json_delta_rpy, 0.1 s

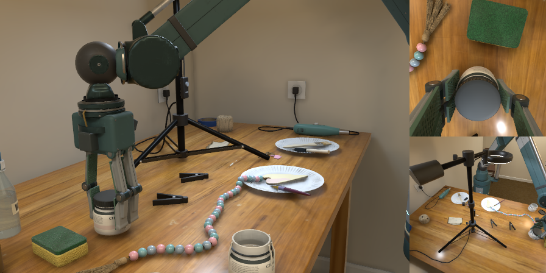R 700 683 47, 0 0 -100, 100 0 0, 72. Camera 168 1242 376, 46 -86 -23, -88 -47 -2

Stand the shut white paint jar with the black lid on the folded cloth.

{"arm": {"position": {"x": -1.6, "y": -2.0, "z": 15.2}, "grip": 0.36}}
